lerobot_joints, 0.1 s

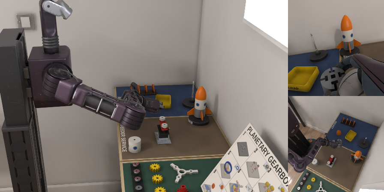R joints 69 25 -99 112 5 -64 150, 503 95 63, 26 73 -63, 94 -34 -1, 44, tips 13 13 105, 19 69 105, 4 70 105, -8 35 48, -18 34 44. Torso joints 615. Base. Camera 182 -1434 873, 16 89 -44, 99 -17 1
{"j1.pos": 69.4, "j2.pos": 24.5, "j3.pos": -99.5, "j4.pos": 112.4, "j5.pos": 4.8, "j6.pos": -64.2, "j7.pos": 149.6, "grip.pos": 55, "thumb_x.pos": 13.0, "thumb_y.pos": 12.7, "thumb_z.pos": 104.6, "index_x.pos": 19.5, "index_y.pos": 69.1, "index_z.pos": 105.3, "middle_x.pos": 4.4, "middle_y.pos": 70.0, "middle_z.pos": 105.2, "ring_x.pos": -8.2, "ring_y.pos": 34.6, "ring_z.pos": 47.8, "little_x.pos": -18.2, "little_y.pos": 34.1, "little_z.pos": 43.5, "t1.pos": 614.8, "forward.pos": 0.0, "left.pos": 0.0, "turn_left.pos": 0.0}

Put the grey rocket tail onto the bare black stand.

{"j1.pos": 69.8, "j2.pos": 24.5, "j3.pos": -99.3, "j4.pos": 112.8, "j5.pos": 5.4, "j6.pos": -64.6, "j7.pos": 149.4, "grip.pos": 37, "thumb_x.pos": 16.8, "thumb_y.pos": 54.6, "thumb_z.pos": 87.5, "index_x.pos": 17.8, "index_y.pos": 46.3, "index_z.pos": 100.4, "middle_x.pos": 4.4, "middle_y.pos": 47.1, "middle_z.pos": 98.2, "ring_x.pos": -8.3, "ring_y.pos": 34.7, "ring_z.pos": 47.6, "little_x.pos": -18.0, "little_y.pos": 34.1, "little_z.pos": 43.5, "t1.pos": 638.7, "forward.pos": 0.0, "left.pos": 0.0, "turn_left.pos": 0.0}
